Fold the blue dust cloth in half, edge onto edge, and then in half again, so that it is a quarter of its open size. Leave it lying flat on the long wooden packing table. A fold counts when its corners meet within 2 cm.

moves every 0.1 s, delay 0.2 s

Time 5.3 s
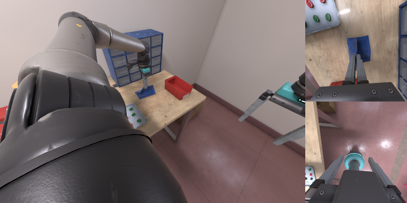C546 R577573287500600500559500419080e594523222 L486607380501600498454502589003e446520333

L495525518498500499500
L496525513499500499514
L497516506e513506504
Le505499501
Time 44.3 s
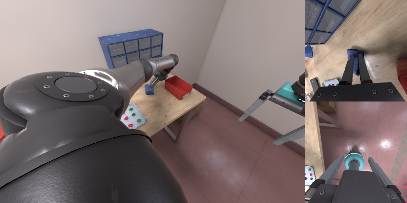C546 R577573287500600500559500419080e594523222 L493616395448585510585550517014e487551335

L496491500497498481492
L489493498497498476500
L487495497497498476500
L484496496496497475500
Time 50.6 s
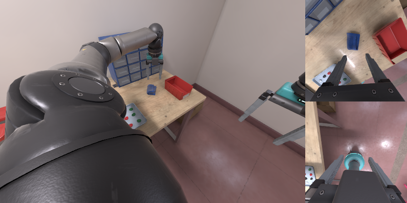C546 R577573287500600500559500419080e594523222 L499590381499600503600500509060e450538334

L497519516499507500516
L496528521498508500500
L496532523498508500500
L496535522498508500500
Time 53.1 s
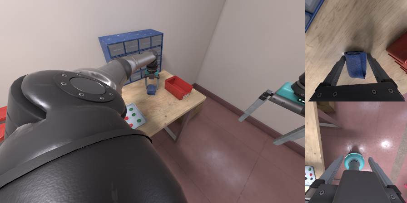C546 R577573287500600500559500419080e594523222 L495621395500600500600500491068e467550336

hold
hold
hold
L500499500500500500497
hold
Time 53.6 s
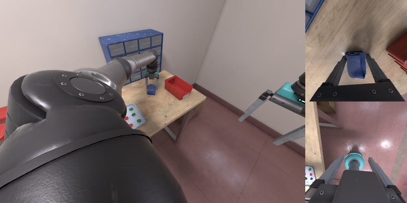C546 R577573287500600500559500419080e594523222 L495621395500600500600500491061e467550336

L500500500
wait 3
L500500500500500500516
hold
hold
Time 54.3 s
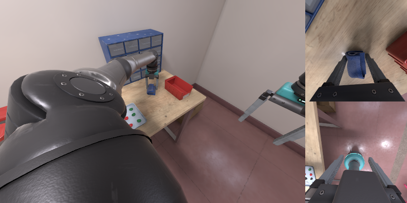C546 R577573287500600500559500419080e594523222 L495621395500600500600500491058e467550336

hold
L500496500
L500489500
L500481500
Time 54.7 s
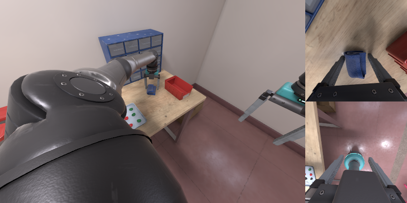C546 R577573287500600500559500419080e594523222 L495621395500600500600500491074e467550336

L500477500
L500479501500500500503
L500486501
L500494500
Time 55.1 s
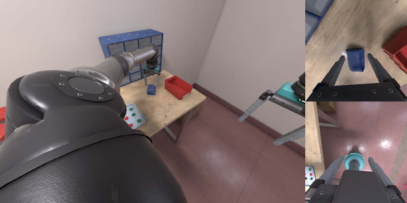C546 R577573287500600500559500419080e594523222 L495613395500600500600500491074e464548336

L500498500
hold
hold
hold
hold
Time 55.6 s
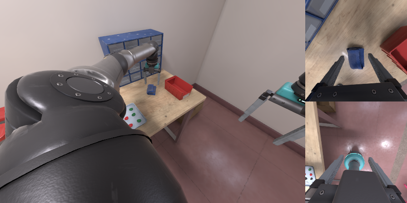C546 R577573287500600500559500419080e594523222 L495610395500600500600500491077e464546336

L494501501501500500463
L488501503502500500460
L484501503501500500460
L485503502500500499460
L486504501500500500460
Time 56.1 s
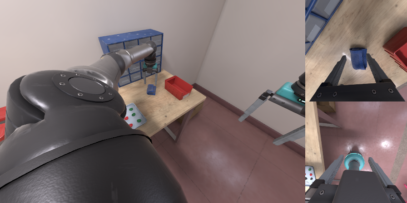C546 R577573287500600500559500419080e594523222 L492611396500600501600500491059e461546336

L489505501500500500464
L494507501
L498508500
L504508499
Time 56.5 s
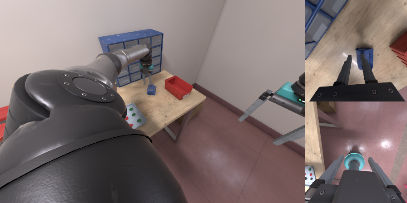C546 R577573287500600500559500419080e594523222 L487613397500600501600500491023e458546335

L507507499
L508506499
L508506499
L508505499
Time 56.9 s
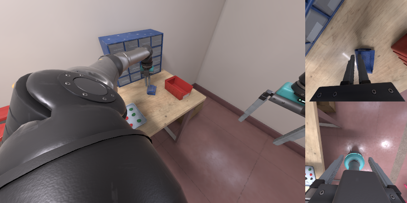C546 R577573287500600500559500419080e594523222 L488616396500600501600500491009e459547335

L508504500
L505502500
L502501500500501500497
hold
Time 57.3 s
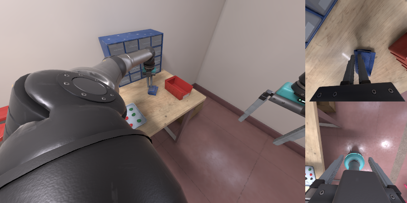C546 R577573287500600500559500419080e594523222 L492618396500600501600500491009e462549335

L500501500500500500505
hold
hold
hold
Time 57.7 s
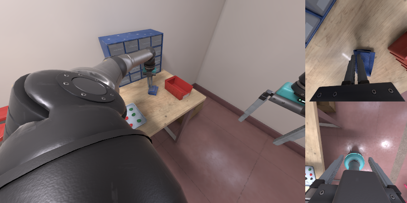C546 R577573287500600500559500419080e594523222 L492618396500600501600500491007e462549335

L500493500
L500485499500500500527
L501478499
L503472497500500500540
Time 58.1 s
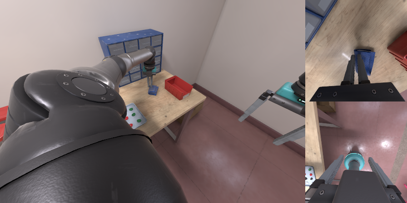C546 R577573287500600500559500419080e594523222 L492616396500600501600500491011e462548335

L506465491500500500535
L509462484
L512464477
L515468474e487486499
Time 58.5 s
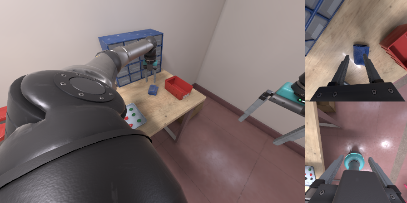C546 R577573287500600500559500419080e594523222 L494603393500600502600500491047e458544336

L513477477
L509486483500499500500
L505494491
hold
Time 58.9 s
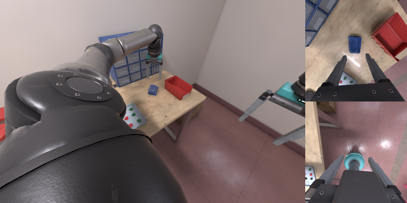C546 R577573287500600500559500419080e594523222 L499591383500600502600500491060e452539335

L500500500
hold
hold
hold
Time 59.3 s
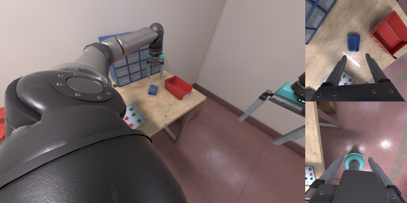C546 R577573287500600500559500419080e594523222 L500590382500600502600500491060e452538335

hold
hold
hold
hold
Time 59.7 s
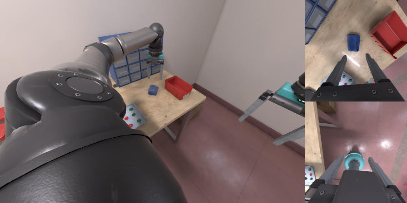C546 R577573287500600500559500419080e594523222 L500590382500600501600500491060e452538335

done
